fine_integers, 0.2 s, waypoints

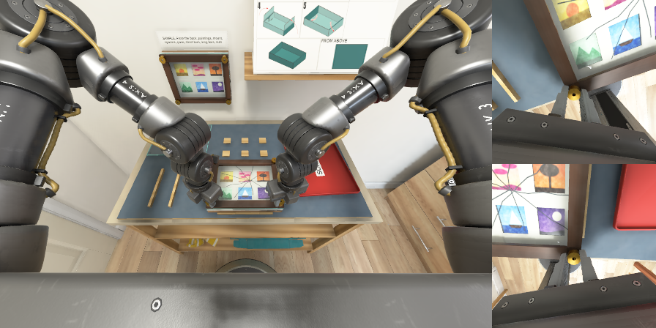R 362 -118 78, 0 0 -100, 28 -96 0, 22. L 361 126 79, 0 0 -100, -56 -83 0, 22. Base. Head 0 53. Camera 125 0 596, 61 0 -79, 0 -100 0
36192,-11799,7785,31086,4504,28,2223,36060,12588,7889,29991,-9277,-11,2220,0,0,0,12,9182

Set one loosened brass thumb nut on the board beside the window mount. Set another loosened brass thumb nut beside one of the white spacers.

36208,-11800,7772,28646,12901,27,22,36059,12579,7866,31385,-651,-3,21,-2,0,-1,10,9182
